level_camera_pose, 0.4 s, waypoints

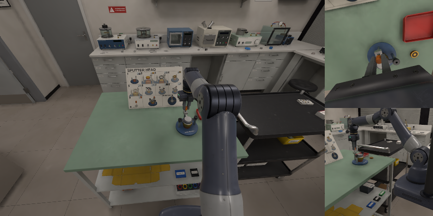R 148 517 612, 1 100 0, 98 -1 22, 16. Base. Head 2 40. Camera 649, 0 65 76, 100 0 0
R537629403501600500598499522016 B500500500 E500500

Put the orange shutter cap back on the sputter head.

R537631403501600500598499522009
